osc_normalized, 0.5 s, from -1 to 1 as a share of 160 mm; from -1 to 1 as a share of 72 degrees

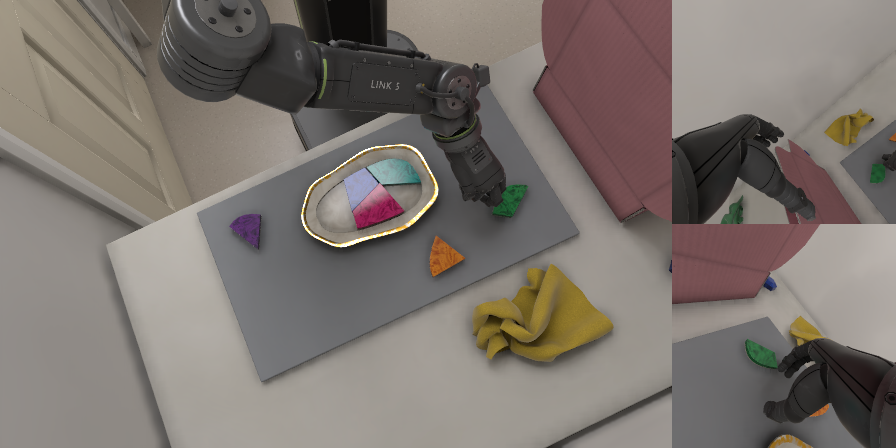R 527 -31 59, -1 -1 -100, 96 26 -1, 40, tips 13 13 104, 19 66 105, 5 66 105, -9 34 55, -18 33 49. L 558 111 402, 0 0 -100, -100 0 0, 81, tips 13 10 103, 18 -89 104, 3 -90 105, -11 -90 102, -24 -88 86. Base. Camera 715 -275 813, -28 2 -96, 41 91 -10

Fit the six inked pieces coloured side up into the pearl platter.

[0.160, 0.180, -0.066, 0.004, -0.003, 0.157, -0.12, 0.000, 0.000, 0.000, 0.000, 0.000, 0.000, 0.000, 0.008, -0.003, 0.000, 0.000, 0.000, 0.000, 0.000, 0.000, 0.001, 0.002, 0.000, 0.000, 0.000, 0.000, -1.00, 0.000, 0.000, 0.000, 0.000, 0.000, 0.000, 0.000, 0.000, 0.000, 0.000, 0.000, 0.000, 0.000, 0.000, 0.000, 0.000, 0.000, 0.000]
